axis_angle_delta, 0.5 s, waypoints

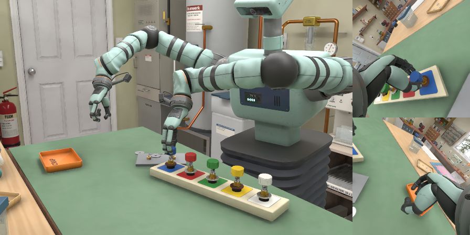R 528 -352 981, -5 17 -98, 96 29 0, 14, tips 15 20 90, 14 58 91, 5 36 63. L 497 -74 945, 0 0 -100, -91 -41 0, 31, tips 15 -18 105, 20 -61 106, 5 -61 105. Base. Camera 1191 575 1263, -72 -65 -23, -67 74 0

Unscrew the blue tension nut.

right position: 0.0 0.1 0.0; rotation: -0.96 -0.02 -0.27 0.2; gripper: 1.4; thumb: 0.0 0.0 0.0; index: 0.0 0.0 0.0; middle: 0.0 0.0 0.0
left position: 0.0 0.0 -0.1; rotation: 0.00 0.01 -1.00 59.4; gripper: 3.3; thumb: 0.0 0.1 -0.1; index: 0.0 -0.1 0.0; middle: 0.0 -0.1 0.0
base: 0.0 0.0 0.0
